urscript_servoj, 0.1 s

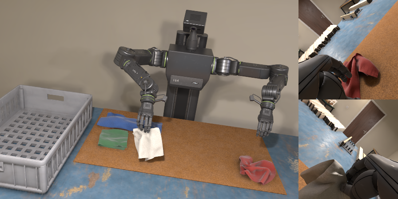R joints 105 32 -113 77 60 -42 61, 719 -164 145, 28 1 -96, 96 7 28, 0, tips 15 36 103, 18 53 105, 5 45 107, -11 43 102, -24 45 91. L joints 114 73 -115 103 82 -46 22, 559 352 127, 8 -3 -100, -98 20 -9, 41, tips 13 -13 104, 18 -66 106, 3 -66 105, -11 -66 102, -23 -67 92. Torso joints 620. Base. Camera 1856 -92 807, -91 -6 -41, -11 99 10
servoj([1.8345, 0.5614, -1.9685, 1.3378, 1.0492, -0.7361, 1.0657]) # right
rq_move(254) # right
set_thumb([0.015, 0.036, 0.103]) # right
set_index([0.018, 0.053, 0.105]) # right
set_middle([0.005, 0.045, 0.107]) # right
set_ring([-0.011, 0.043, 0.102]) # right
set_little([-0.024, 0.045, 0.091]) # right
servoj([1.9903, 1.2804, -2.0102, 1.7912, 1.4301, -0.8090, 0.3826]) # left
rq_move(127) # left
set_thumb([0.013, -0.013, 0.104]) # left
set_index([0.018, -0.066, 0.106]) # left
set_middle([0.003, -0.066, 0.105]) # left
set_ring([-0.011, -0.066, 0.102]) # left
set_little([-0.023, -0.067, 0.092]) # left
set_torso([0.620])
set_base([0.000, 0.000, 0.0000])

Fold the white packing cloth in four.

servoj([1.7599, 0.6183, -1.9409, 1.4501, 0.6414, -0.7182, 1.3772]) # right
rq_move(255) # right
set_thumb([0.016, 0.057, 0.092]) # right
set_index([0.017, 0.041, 0.100]) # right
set_middle([0.004, 0.034, 0.101]) # right
set_ring([-0.011, 0.044, 0.102]) # right
servoj([1.9905, 1.2807, -2.0102, 1.7919, 1.4292, -0.8091, 0.3833]) # left
set_little([-0.024, -0.067, 0.092]) # left
